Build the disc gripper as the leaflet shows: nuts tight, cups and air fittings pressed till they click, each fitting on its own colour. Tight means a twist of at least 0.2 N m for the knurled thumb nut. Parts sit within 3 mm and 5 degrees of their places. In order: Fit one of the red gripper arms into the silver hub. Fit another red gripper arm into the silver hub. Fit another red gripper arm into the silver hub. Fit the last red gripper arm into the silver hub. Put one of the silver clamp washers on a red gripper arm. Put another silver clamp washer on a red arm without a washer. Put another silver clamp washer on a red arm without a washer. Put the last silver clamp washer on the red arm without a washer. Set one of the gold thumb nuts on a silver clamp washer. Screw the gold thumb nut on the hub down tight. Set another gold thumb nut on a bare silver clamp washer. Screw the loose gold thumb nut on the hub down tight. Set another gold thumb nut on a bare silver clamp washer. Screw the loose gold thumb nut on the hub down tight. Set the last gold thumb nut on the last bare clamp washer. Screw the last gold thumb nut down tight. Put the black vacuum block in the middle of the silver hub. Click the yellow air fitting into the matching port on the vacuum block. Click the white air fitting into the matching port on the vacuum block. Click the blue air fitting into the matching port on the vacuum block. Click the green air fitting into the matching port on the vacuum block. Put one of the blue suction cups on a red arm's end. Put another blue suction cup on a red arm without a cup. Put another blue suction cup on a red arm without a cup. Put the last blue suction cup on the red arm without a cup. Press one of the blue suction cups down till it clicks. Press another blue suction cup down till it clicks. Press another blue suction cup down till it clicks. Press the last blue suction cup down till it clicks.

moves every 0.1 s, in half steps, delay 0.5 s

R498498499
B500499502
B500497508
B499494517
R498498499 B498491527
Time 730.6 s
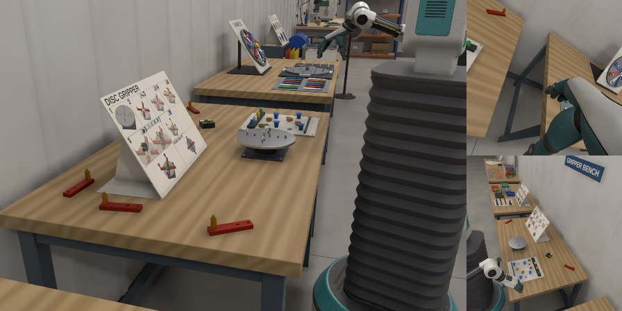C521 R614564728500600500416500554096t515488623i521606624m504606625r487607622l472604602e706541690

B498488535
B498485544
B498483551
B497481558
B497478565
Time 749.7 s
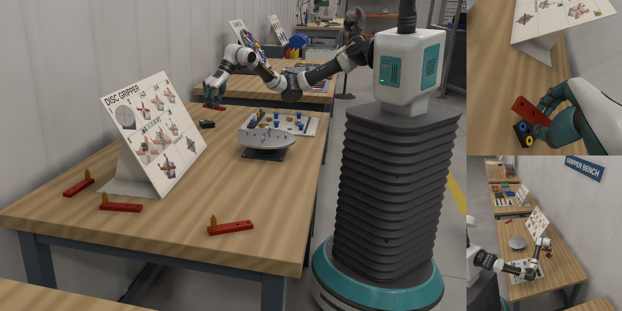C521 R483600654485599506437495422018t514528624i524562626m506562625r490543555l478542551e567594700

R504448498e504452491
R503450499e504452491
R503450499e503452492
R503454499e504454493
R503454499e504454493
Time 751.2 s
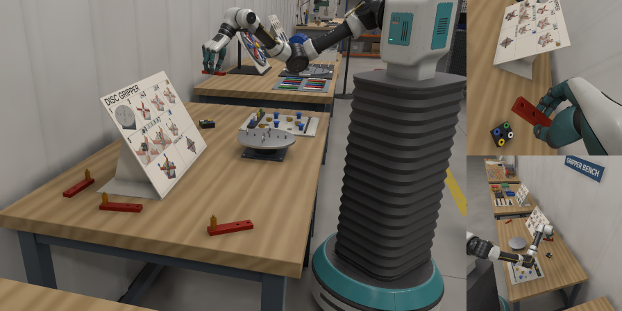C521 R483566654485599507437495422018t513528624i524562626m506562625r490543555l478542551e569560693

hold
R503492499500500500500
hold
R503492499
R509492487
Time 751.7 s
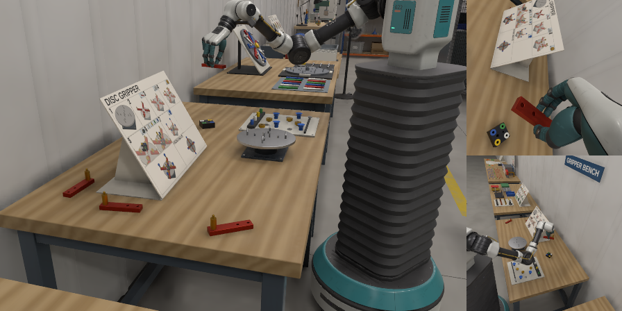C521 R483560653485599507437495422018t513528624i524562626m506562625r490543555l478542551e570551692

R519490460502496501500
R532486427502492501500
R542482398502490501500
R550480382500488500500
R554480372500484500500
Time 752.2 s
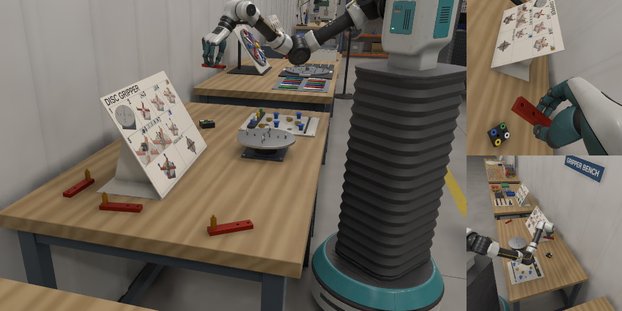C521 R483560653485599507437496422018t514528624i524562626m506562625r490543555l478542551e570552692

R556480374502482501500
R555480371502482501500
R554486372502482501500
R555498371500480500500
R553526381500480500500
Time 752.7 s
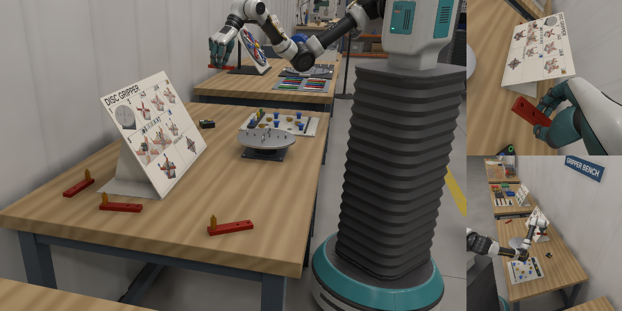C521 R492558632484599506443496418018t514528624i524562626m506562625r490543555l478542551e571556676

R543562404502480501500
R530598433502482501500
R517620468500482500500
R507626490500484500500
R502620501499486502500
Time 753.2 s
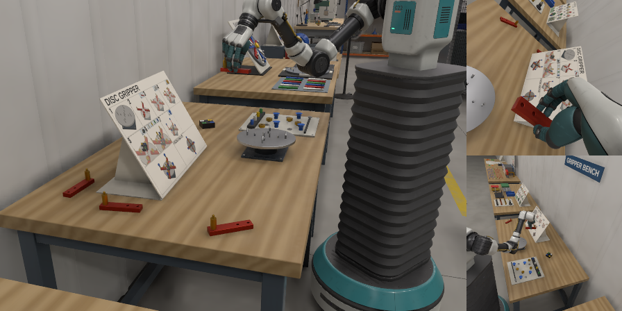C521 R505557601483598504457496410018t514528624i524562626m506562625r490543555l478542551e578557647

R502604501499490502500
R504582501499494502500
R504554501t504524492i498488496m500489496
R504524501
hold
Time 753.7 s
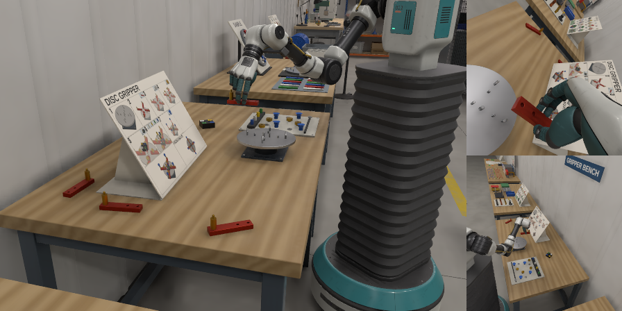C521 R510583589482598503471497404018t514528624i524562626m506562625r490543555l478542551e589564641

R503496499
hold
hold
R502496497501500503500
R501498496499500504500
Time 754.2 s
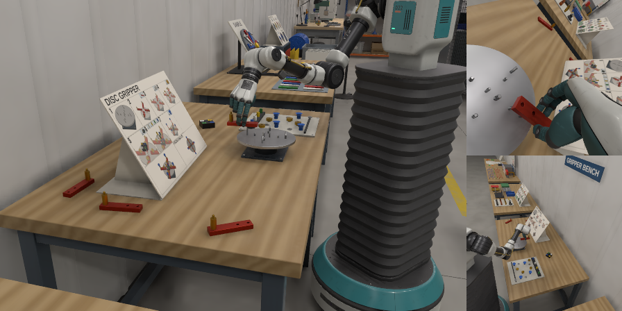C521 R510599589482598501475497403018t514528624i524562626m506562626r490543555l478542551e592569645

R502498497499500504500
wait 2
R504500498
R504504498499502502500
R506508499
R504506501
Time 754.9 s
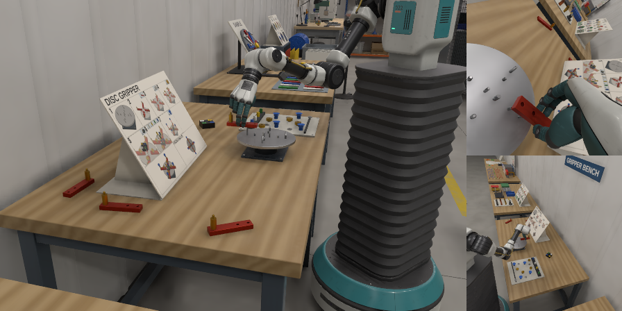C521 R510599589480598501475496403018t514528624i524562626m507562626r490543555l478542551e593569645

R503506499
R503510499
R503510499
R503508499
R503508499
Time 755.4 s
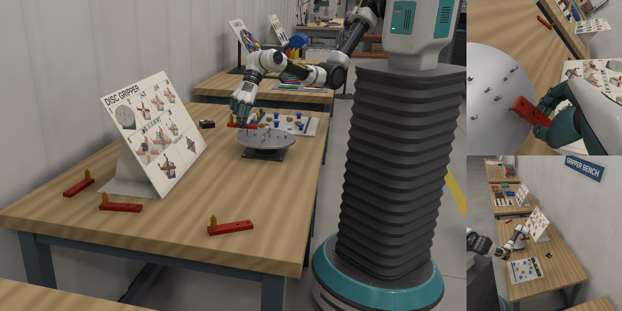C521 R510601589479598501474495404018t514528624i524562626m507562626r490543555l478542551e594570645

R503508499
R503508499
R503508499
R503506499
R503502499
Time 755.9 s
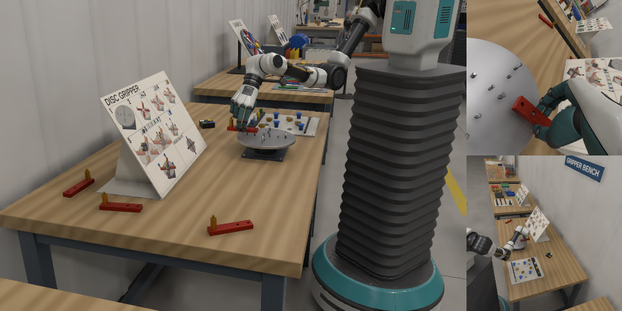C521 R510604589479598501474495404018t514528624i524562626m507562626r490543555l478542551e594570645

hold
hold
R503498499t501512497i499494498m499494498
Rt500499500i500499500m500499500
Rt500498500i500502500m500502500
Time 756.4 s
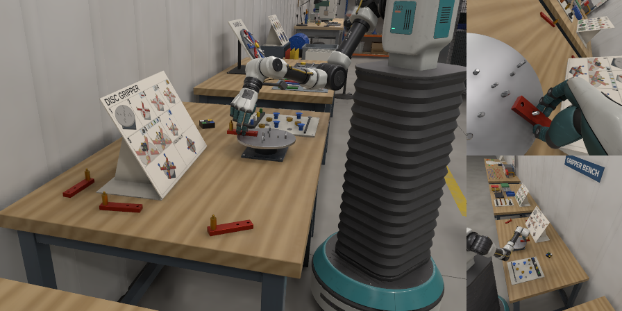C521 R510607589479598501474495404018t514528624i524562626m507562626r490543555l478542551e595571645

R503494499t500496500i500504500m500504500
R503480499t501492500i500511500m500511500r500499502l500499501
R500458500i500510500m500509500r501496504l501497503
R497430505503508499500t501498500i500506500r500499505l500499504
R493410514507520497500i500501500m500501499r500499503l500499503
R489400527509538494500r500501505l501499506
R486404539510554492500
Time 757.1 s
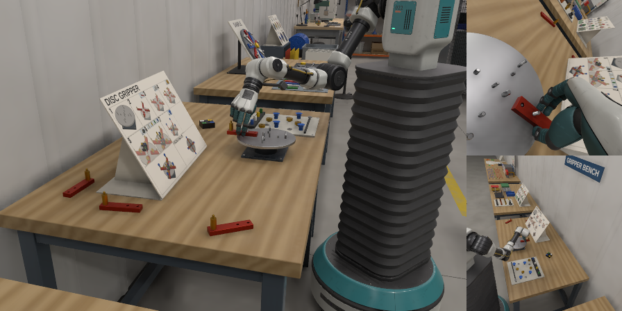C521 R510607589479598501474495404025t514524625i524565626m506565626r490543556l478542551e595571645

R484416545509564494500
R484434545505566496500r500500502
R487452542503566499500
R488468540502566501500r500499501
R486482539499566504500r500499501
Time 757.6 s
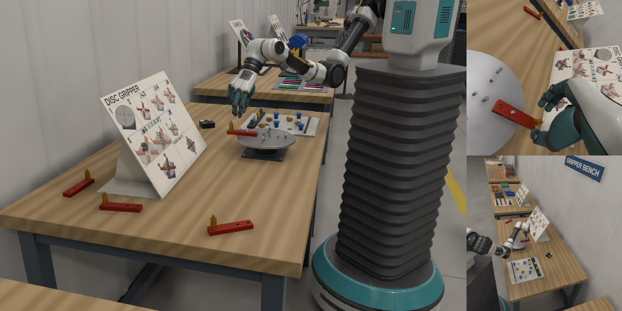C521 R508589593482598508457500409036t515521625i524573626m506572625r490541563l479539557e592568643

R487498537499564509500
R487524530498556513500
R490542522499542512500
R494536513500524507500
R499514504
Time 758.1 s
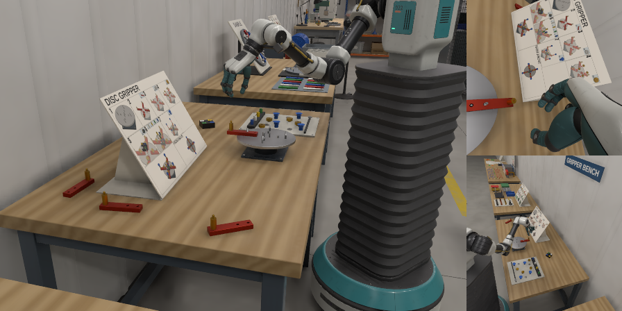C521 R504576604492598518416503446036t515521625i524572626m506572625r490541565l479539559e591564638

hold
hold
hold
B501501500
B502504499
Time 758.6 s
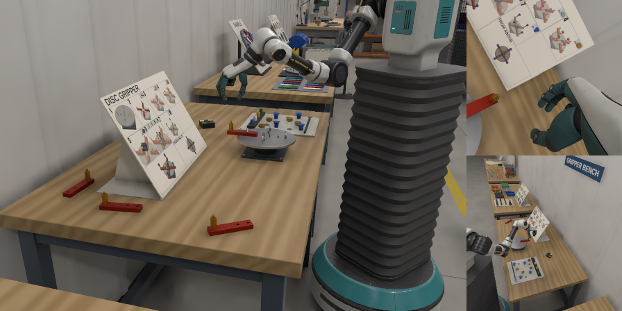C521 R501582610492598519402496479036t515521625i524572626m506572625r490540566l479539559e594566638

B504509498
B506514497
B509519496
B511523495
B514528494
B516533493
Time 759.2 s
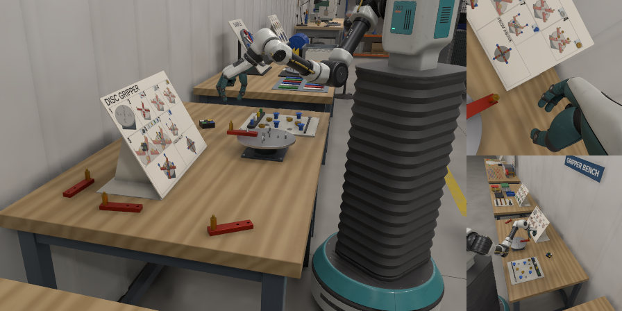C521 R501583609492598519402496479036t515521625i524572626m506572625r490540566l479539559e594566637

B518537491
B520541490
B521545490
B523549490
B525552489
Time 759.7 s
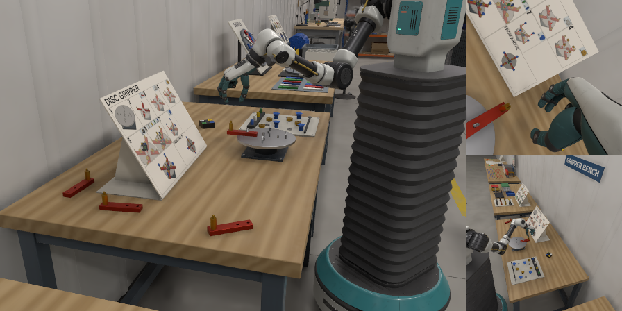C521 R502583600492598519402496481036t515521625i524572626m506572625r490540566l479539559e596566627

B527555487
B528557487
B530561486
B531564486
B531565485
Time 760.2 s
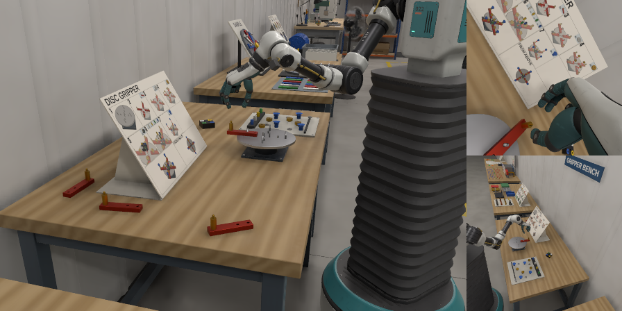C521 R505583582493598520401496484036t515521625i524572626m506572625r490540566l479539559e599566605

B533568485
B533568484
B533568485
B534570484
B534570484
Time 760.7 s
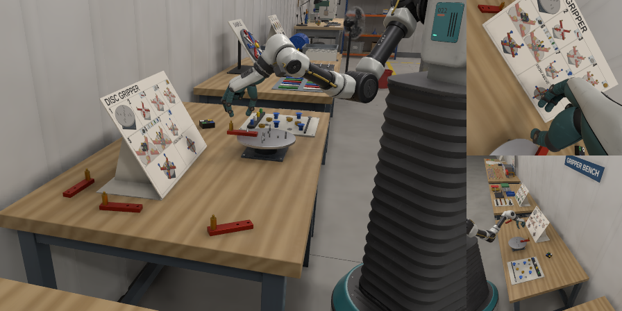C521 R507583556494598520401496489036t515521625i524572626m506572625r490540566l479539559e603566575

B534570484
B534570484
B535570484
B534569485
B533567485
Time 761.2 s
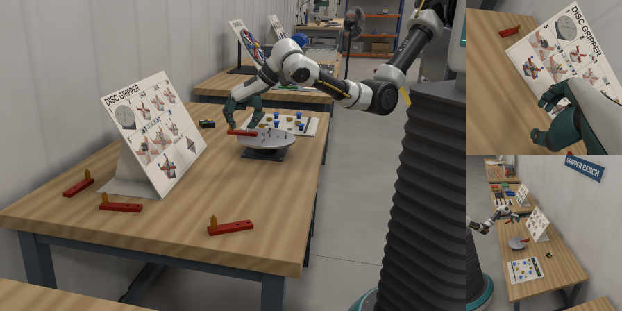C521 R508583526495598520400496495036t515521625i524572626m506572625r490540566l479539559e605566540

B531565485
B531564485
B530562486
B528558487
B527556488
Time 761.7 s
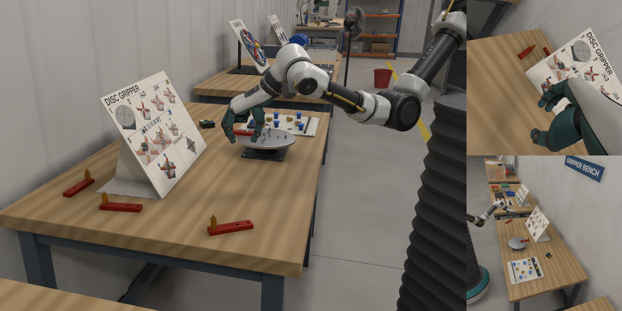C521 R507583495496598521400496500036t515521625i524572626m506572625r490540566l479539559e605566503

R503496499 B525552489
B524549489
B523546489
B520542490
B517537492
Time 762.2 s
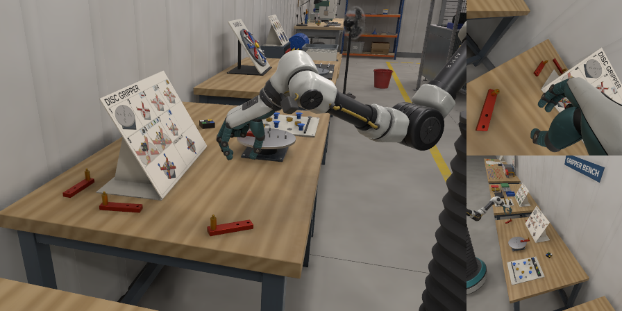C521 R506583468497598521400496506036t515521625i524572626m506572625r490540566l479539559e603566471

B516534493
B514530493
B512525494
B510520495
B507515497
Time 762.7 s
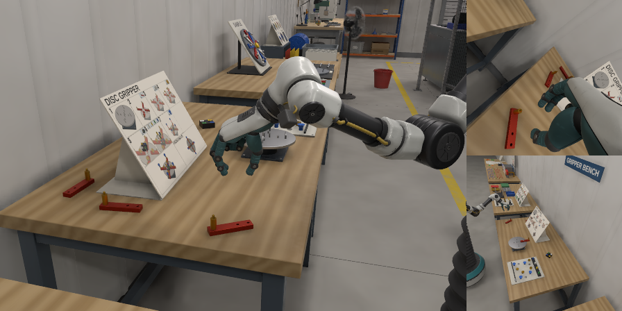C521 R503583446498598521401496510036t515521625i524572626m506572625r490540566l479539559e601567446

B505510498
B502505499
hold
hold
hold
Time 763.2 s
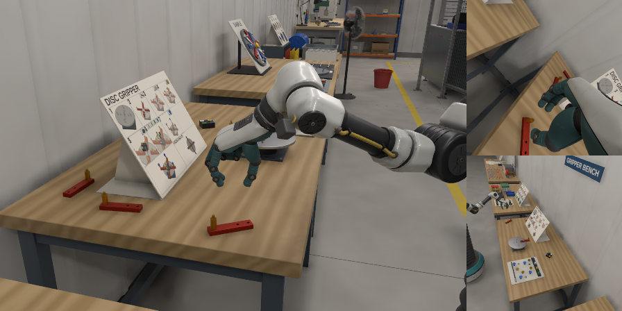C521 R501583434498598521401496512036t515521625i524572626m506572625r490540566l479539559e599567431

hold
hold
hold
hold
hold
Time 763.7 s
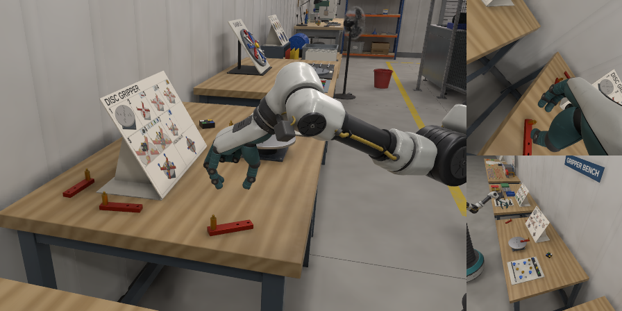C521 R501583432498598521401496512036t515521625i524572626m506572625r490540566l479539559e598567429

R499492526497514501500
R497490555494528501500
R492486577492542502500
R493490579492550502500
R493498575492554502500
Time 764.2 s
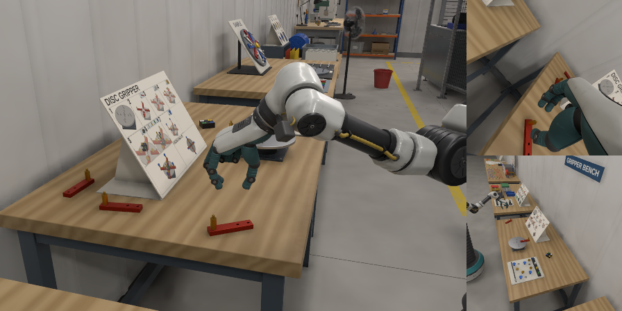C521 R501583432499598521401496512036t515521625i524572626m506572625r490540566l479539559e598566429

R496514567491556503500
R499534552489554505500
R499550538491554506500
R501560524494554506500
R501566513493554507500
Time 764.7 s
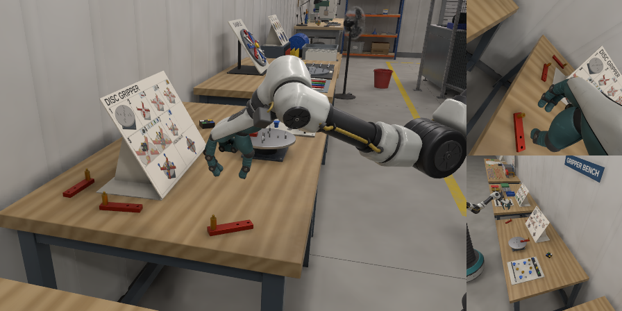C521 R499581445503599516407496537036t515521625i524572626m506572625r490540566l479539559e594565435

R503574502493554507500
R504578501494552508500
R504572498496540507500
R503560499498526506500
R503534499499514504500
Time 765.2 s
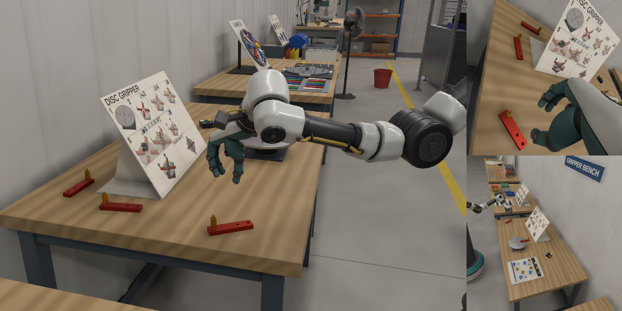C521 R498591457504600506434498575036t515521625i524572626m506572625r490540566l479539559e590562440

hold
R504498498500500500500
hold
hold
R502512501
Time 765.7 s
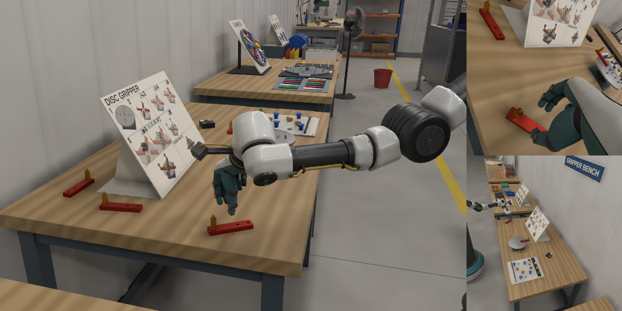C521 R498609457500600500466500594036t515521625i524572626m506572625r490540566l479539559e587558438

R502530501498500499500
R502540501
R503536499
R503528499
R504518498500498500500
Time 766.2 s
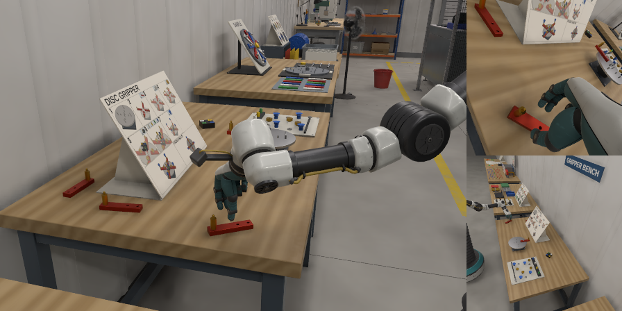C521 R498611457500600500468500595036t515521625i524572626m506572625r490540566l479539559e587558437

R501508498
R503502499
R503498499
hold
hold
